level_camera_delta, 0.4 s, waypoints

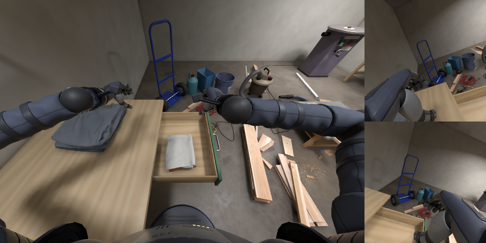R 85 348 400, -29 88 37, 15 -34 93, 60, tips 15 9 124, 21 84 125, 4 84 125, -13 85 122, -27 87 109. L -238 349 440, 29 88 38, 15 35 -93, 60, tips 15 -9 124, 21 -84 126, 4 -84 125, -12 -85 122, -28 -87 109. Base. Head 0 49. Camera 1390, 0 75 66, 100 0 0

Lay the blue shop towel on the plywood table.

R490489511502506527499t500500500i500500500m500500500r500499500 L478489498501493473499t500500500i500500500m500500500r500500500l500500500 B500500500
